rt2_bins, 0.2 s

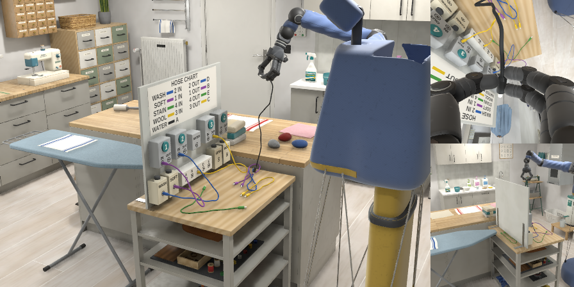R 645 -452 573, 27 45 -85, -86 51 0, 6, tips 0 -16 158, 15 11 161, -15 14 160. Base. Camera -516 1993 1134, 49 -81 -32, -86 -51 -2

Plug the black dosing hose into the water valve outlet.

0 128 128 129 128 127 129 255 128 128 128 128 128 128 128 128 128 128 128 128
